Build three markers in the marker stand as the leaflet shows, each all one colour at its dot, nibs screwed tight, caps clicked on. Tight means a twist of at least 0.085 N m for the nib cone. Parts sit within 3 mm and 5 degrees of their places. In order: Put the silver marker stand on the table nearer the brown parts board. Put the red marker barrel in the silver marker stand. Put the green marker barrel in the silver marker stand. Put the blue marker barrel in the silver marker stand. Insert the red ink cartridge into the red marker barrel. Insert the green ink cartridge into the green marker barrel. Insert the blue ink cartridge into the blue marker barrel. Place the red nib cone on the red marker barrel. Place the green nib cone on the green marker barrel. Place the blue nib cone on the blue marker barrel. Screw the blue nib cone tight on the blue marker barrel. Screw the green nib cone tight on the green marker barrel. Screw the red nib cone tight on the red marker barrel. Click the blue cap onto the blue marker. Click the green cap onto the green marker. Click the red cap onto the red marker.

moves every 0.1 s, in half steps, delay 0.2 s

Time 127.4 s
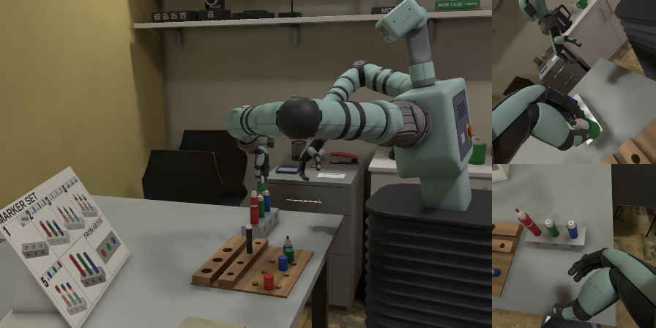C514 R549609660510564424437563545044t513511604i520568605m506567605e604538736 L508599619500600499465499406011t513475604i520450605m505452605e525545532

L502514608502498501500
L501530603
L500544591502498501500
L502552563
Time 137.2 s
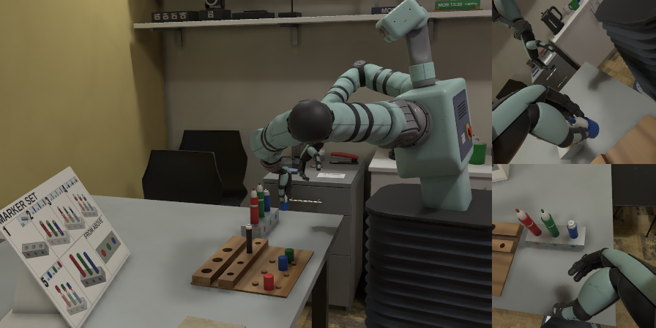C514 R549609660510564424436563545044t513511604i520568605m506567605e604538736 L523609612499600499464499407012t513473605i520448605m505449605e531545524

L484458592
L487470595
L485482599502498501500
L484490601501496503500
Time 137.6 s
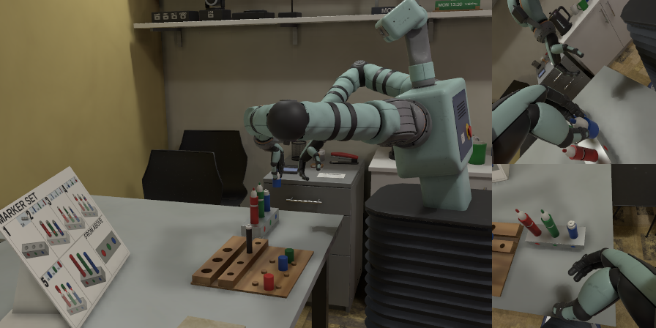C514 R549609660510564424437563545044t513511604i520568605m506567605e604538736 L519600632501600499464499407011t512473605i520448605m505449605e520547540

L485504599
L484516596
L484532592502498501500
L486548579
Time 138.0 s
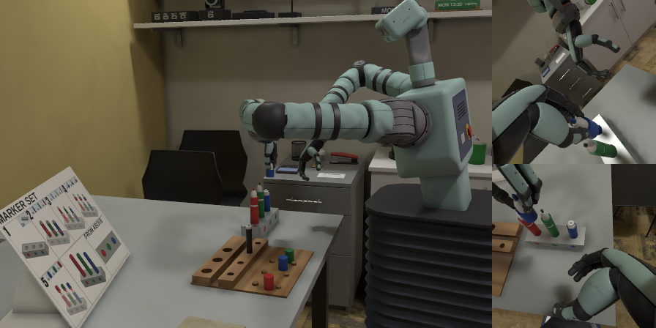C514 R550609660510564424437563545044t513511604i520568605m506567605e604538736 L515601654500600499466499406011t512473605i520448605m505449605e514551562

L492552553
L496548525
L499530506
hold
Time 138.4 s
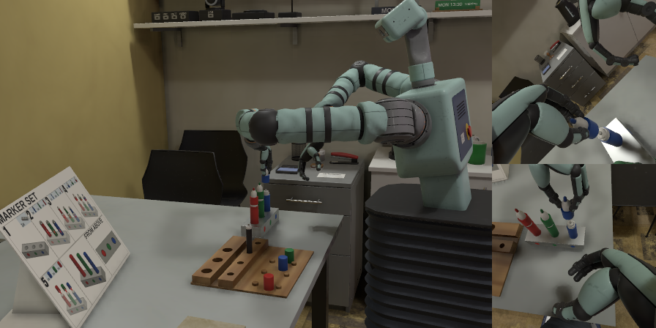C514 R550609660510564424436563545044t513511604i520568605m506567605e604538736 L512612667501600499467499406011t512473605i520448605m505449605e513558575

L502500496502498501500t500495499m500502500
hold
L503498499
Li500503499
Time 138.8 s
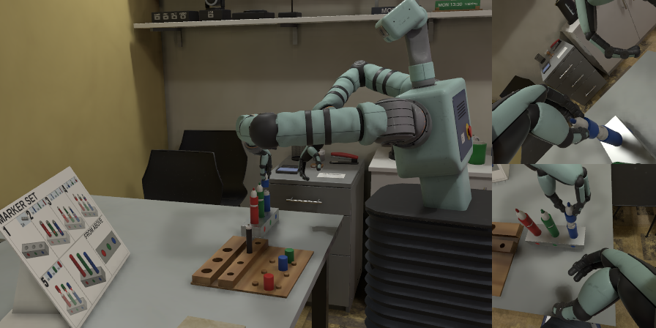C514 R550609660510564424436563545044t513511604i520568605m506567605e604538736 L512613667500600500467500405012t512473605i520448605m505449605e513559575

L505500496501500498500
L504502493500500496500
L503502495
L504500497
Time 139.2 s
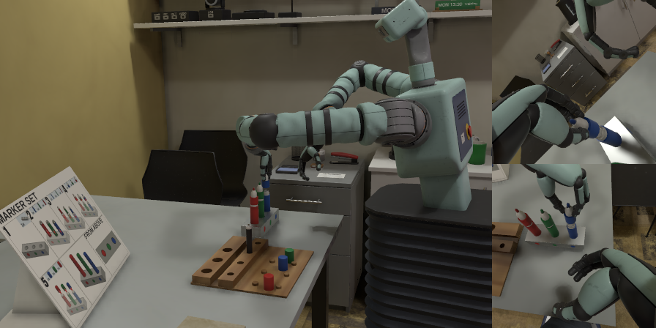C514 R550609660510564424436563545044t513511604i520568605m506567605e604538736 L513614667502600500467500405012t512473605i520449605m505449606e513559574

hold
L503498499
hold
hold
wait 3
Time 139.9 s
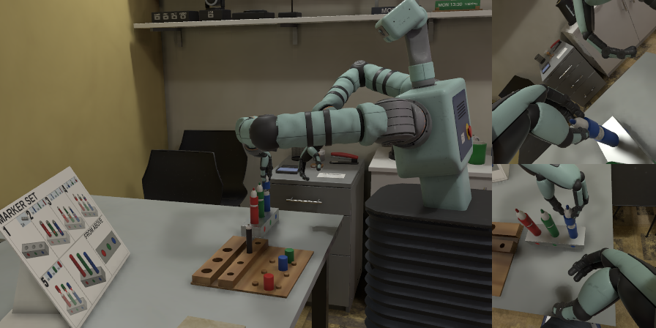C514 R550609660510564424436563545044t513511604i520568605m506567605e604538736 L513614666502600500467500405012t512473605i520449605m505449606e513560574

L504496497
hold
Lt502495498m500503498
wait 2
L500498500
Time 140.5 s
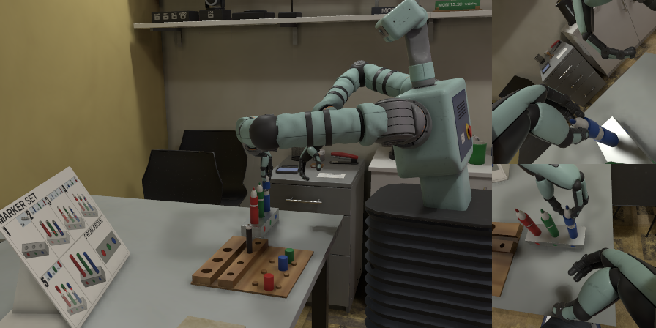C514 R550609660510564424436563545044t513511604i520568605m506567605e604538736 L513614666502600500467500405012t513473605i520449605m505449605e513560574

L499500502
L500508500
L503512499
L503510499
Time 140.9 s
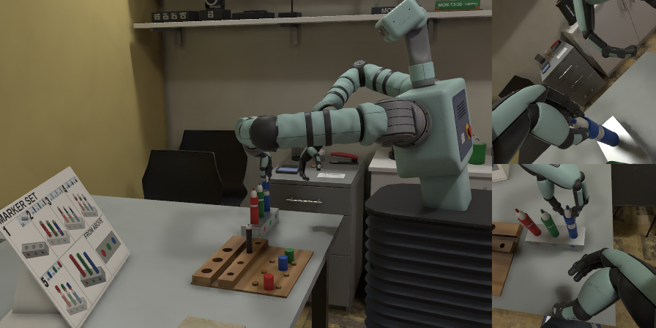C514 R550609660510564424436563545044t513511604i520568605m506567605e604538736 L513615666502600500467500406012t513474604i520449605m505450605e513560574

L501508498
L501506498
Lt500494499i499503499m500502500
L503500499
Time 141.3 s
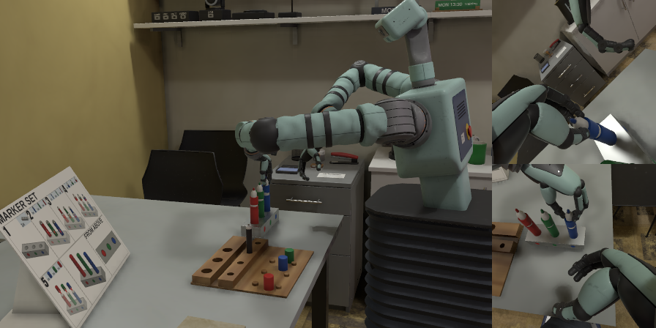C514 R550609660510564424436563545044t513511604i520568605m506567605e604538736 L513618666502600500467500405012t513474604i520449605m505450605e513562574

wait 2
L501496498t500496499m500501499
Lt500499500i500501500m500501500
Lt500501500i500499500m500499500
L503492499t500501500m500499500
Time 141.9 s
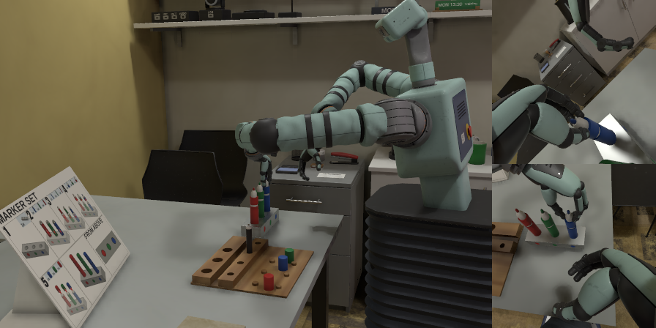C514 R550609660510564424436563545044t513511604i520568605m506567605e604538736 L513618666502600500467500405012t513474605i520449605m505449605e513562574

L503480499t500502500i500498500m500498500
L503466499t500502500i500497500m500497500
L503460499t500505500i500494500m500493500
L503462499t500506500i500493500m500492500
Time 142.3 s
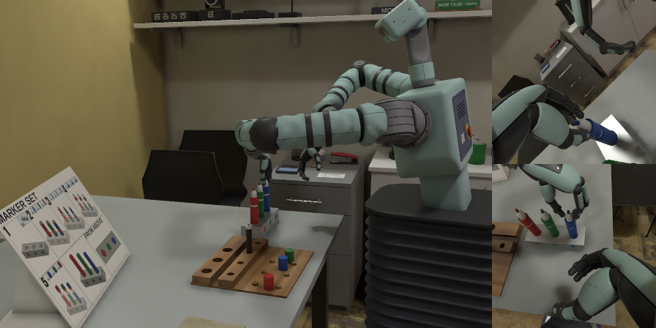C514 R550609660510564424436563545044t513511604i520568605m506567605e604538736 L513615666502600500467500405016t513476605i520446605m505447605e513560574

L503476499
hold
hold
hold
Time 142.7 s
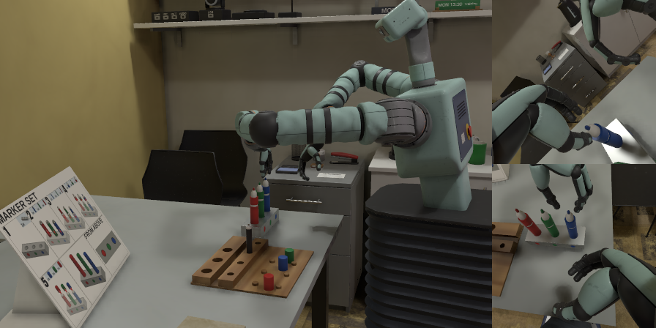C514 R550609660510564424436563545044t513511604i520568605m506567605e604538736 L513610666502600500467500405029t513481605i520440605m505440605e513557574

L503496499
L509490509503504499500e500492512
L521480532506514501500e501476535
L535466560511524504500e505456562
L542450582516532509500e514434583
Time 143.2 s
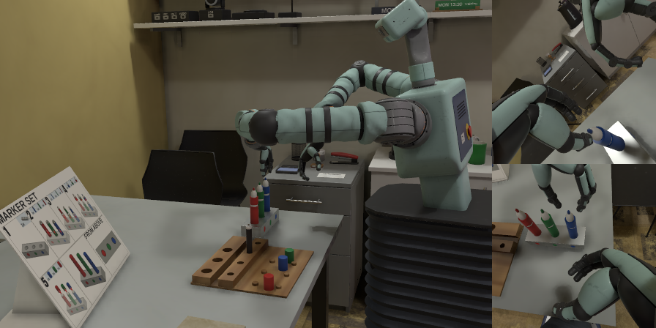C514 R550609660510564424436563545044t513511604i520568605m506567605e604538736 L515608670502600502463503407029t513482605i520439605m505439605e513554577

L540436595519532515500e527418592
L532426595522526521500e538412589
L521424587522520526500e546416578
L508432568520512527500e544432561
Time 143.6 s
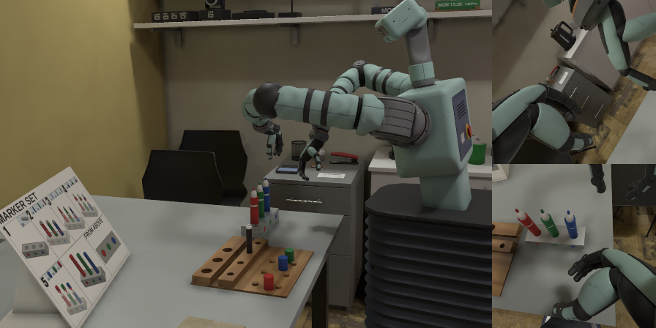C514 R550609660510564424436563545044t513511604i520568605m506567605e604538736 L522595690494599516442509419030t513482605i520439605m505439605e519536596

L501448544514506521500e534454539
L499472518508502511500e516480520
Le503498506
hold
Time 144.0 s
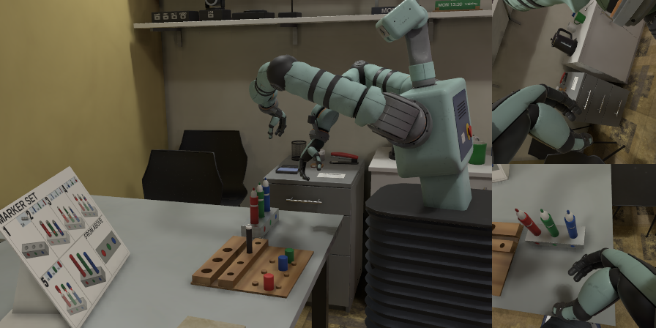C514 R550609660510564424436563545044t513511604i520568605m506567605e604538736 L523584702480594527435508424030t513482605i520439605m505439605e526525604

L502498496
hold
hold
hold
L502498496
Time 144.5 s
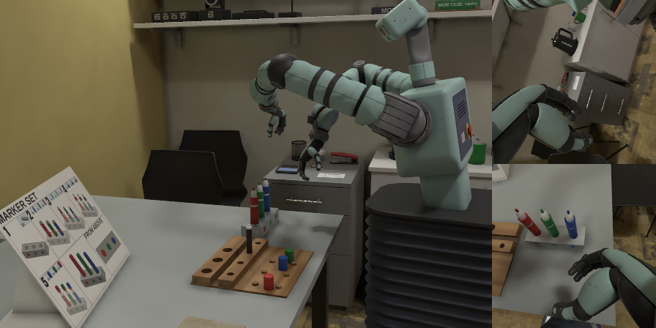C514 R550609660510564424436563545044t513511604i520568605m506567605e604538736 L523584702480594527435508424030t513482605i520439605m505439605e526525604

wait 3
L500502491498500499500
Re496502498 L490526465490500497500e497500494
Re496502498 L475562420479498489500e493496480
L465584381470492479500e489496466
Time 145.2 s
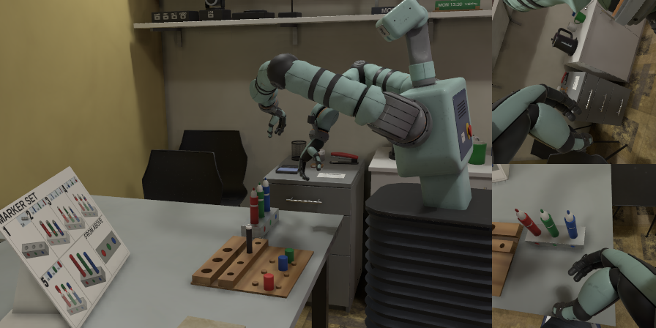C514 R550609660510564424436563545044t513511604i520568605m506567605e604538736 L522586700481595525435507424030t513482605i520439605m505439605e526524603

L461584363470488477500e487496461
L471566375476488478500e490496465
L482540415485490482500e495498484
L495512463e497502496
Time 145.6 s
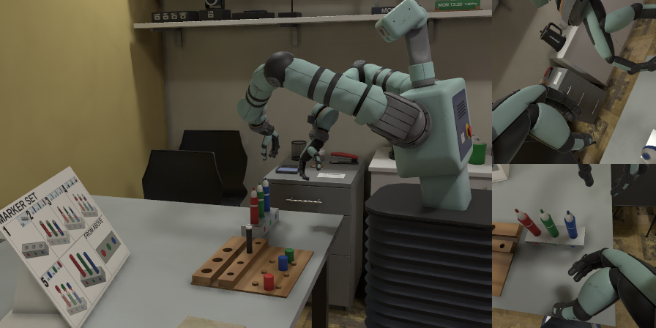C514 R550609660510564424436563545044t513511604i520568605m506567605e604538736 L515602678492599507440501420030t513482605i520439605m505439605e523523596

L501502489496498498500e500504504
L503498499e501504507
hold
hold
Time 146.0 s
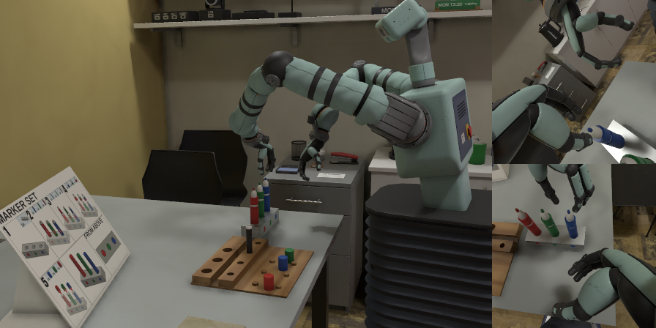C514 R550609660510564424436563545044t513511604i520568605m506567605e604538736 L513608666500600501444501417030t513482605i520439605m505439605e523522593

R503498490495502497500
R507498474481512489500e498516504
R510496453459526480500e495530502
R510492432438540468500e496546507
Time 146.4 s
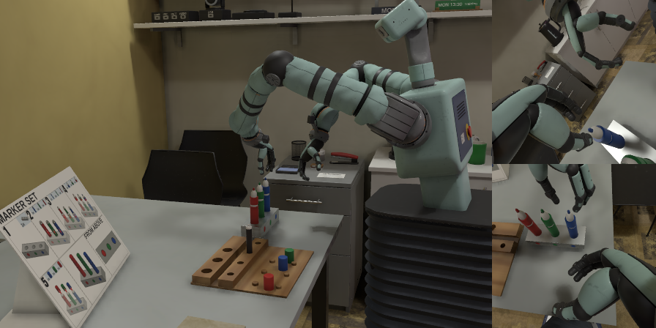C514 R550609658510561421439566543044t513511604i520568605m506567605e604540736 L513608666500600500444500417030t513482605i520439605m505439605e523522594

R503482424417554455500e496562507
R489470428405568441500e499574506 L501496498
R473466444394580426500e504586505
R456472472388590416500e510596503
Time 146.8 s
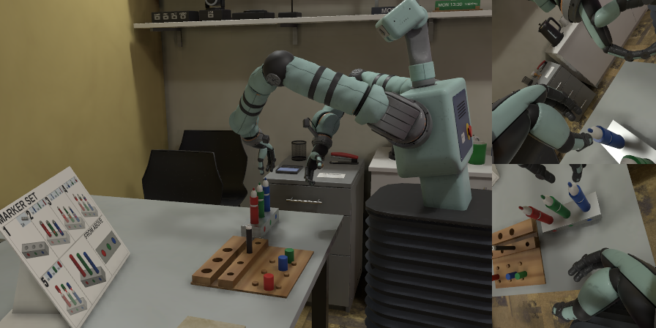C514 R549605643488513402474595515044t513511604i520568605m506567605e602551737 L513608666500600500444500417030t513482605i520439605m505439605e523522594

R443490505387596411500e518602501
R441516534389596407500e523604496
R449548556398594408500e529598493
R468570562409588416500e530586491
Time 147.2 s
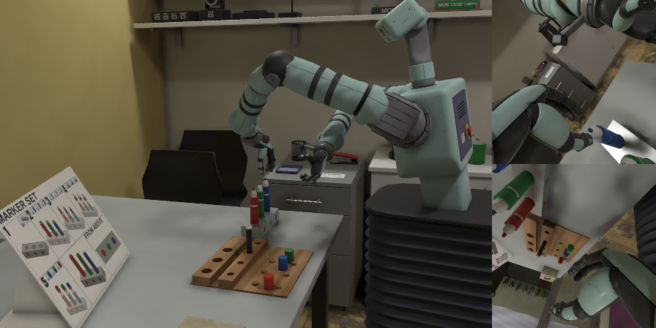C514 R536600642421472445518575436044t513511604i520568605m506567605e605570737 L513607666500600500444500417030t513482605i520439605m505439605e523522593

R488578560423578428500e528572490
R503576552440564442500e524558490
R509562537459548457500e518540492
R509538521476530473500e511524492
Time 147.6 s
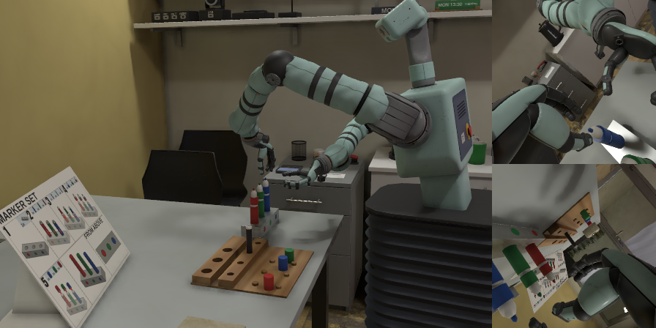C514 R529617657402515511491513401044t513511604i520568605m506567605e611586735 L513608666500600500444500417030t513482605i520439605m505439605e523522593

R507514508490514490500e505510496
Re500502500
hold
hold
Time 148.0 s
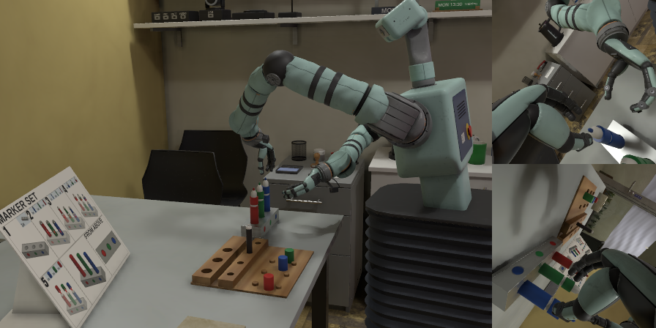C514 R531625662409534525474500404044t513511604i520568605m506567605e613589734 L513607666500600500444500417030t513482605i520439605m505439605e523522594

hold
hold
R501498498
R499498497
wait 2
R490512501 L503498499499458502500
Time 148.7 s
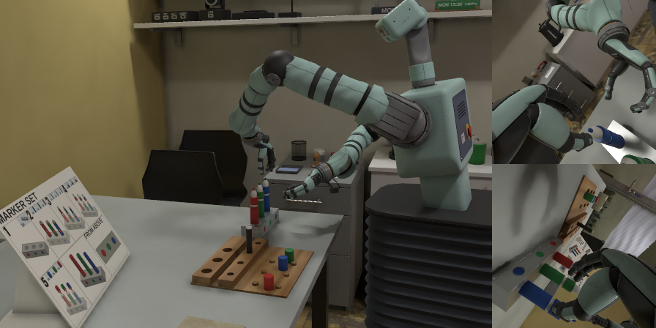C514 R530625662409534525473500404044t513511604i520568605m506567605e612589734 L513607666500600500444500417030t513482605i520439605m505439605e523522594

R475528504 L503498499499416502500t500504500i500496500m500496500
R469532506 L504494497500404500500
R467528510 L504496497500404500500
R463520509 L503496499501404503500
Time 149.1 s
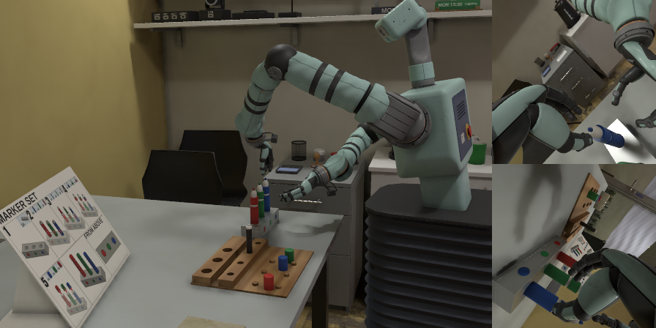C514 R526630662409534525473500404044t513511604i520568605m506567605e611592731 L513608666500600500482500402033t513483605i520438605m505438605e527514593

R460514510 L500496500499402502500
R463510509 L500496500500402500500e571468578
R466506511 L503498499501402503500e568484576
R479502505 L502498496498402504500e560498569
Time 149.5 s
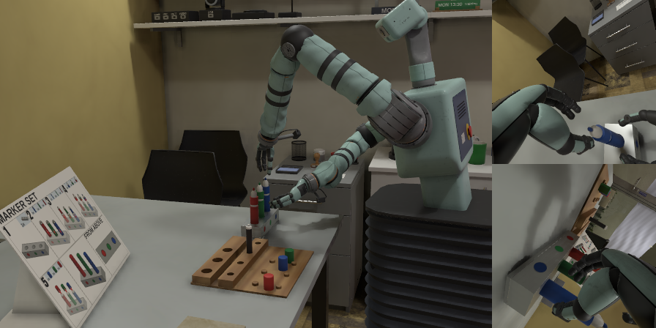C514 R518635665409534525473500404044t513511604i520568605m506567605e608594728 L513607667501600500554500416037t513485605i520436605m505435605e540504606

L503496499499402502500e531514551
L505498498499402502500e499530531
L505500496499402502500e481544526
L502500496498402499500
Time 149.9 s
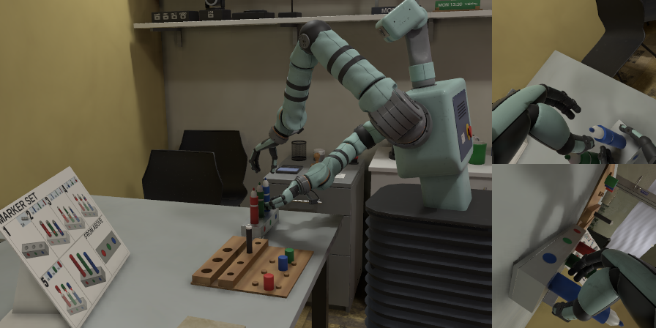C514 R514636666409534525473500404044t513511604i520568605m506567605e607594727 L513607667500600501594500467037t513485605i520436605m505435605e548504615

L503500499498410499500
L504518500500446500500
L500534500500482500500e484542516
L499542497e471546507
